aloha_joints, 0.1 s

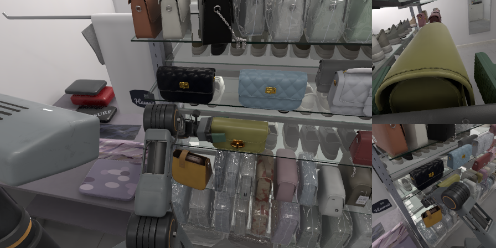R joints 38 49 94 -90 102 -38, 315 -435 91, -70 -70 16, -71 71 -1, 94. Torso joints 595. Camera -305 42 781, 69 -34 -64, -51 -86 -9
[0.665, 0.852, 1.638, -1.574, 1.776, -0.656, 1.00, 0.595]

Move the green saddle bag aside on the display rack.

[0.666, 0.853, 1.638, -1.574, 1.775, -0.656, 0.57, 0.595]
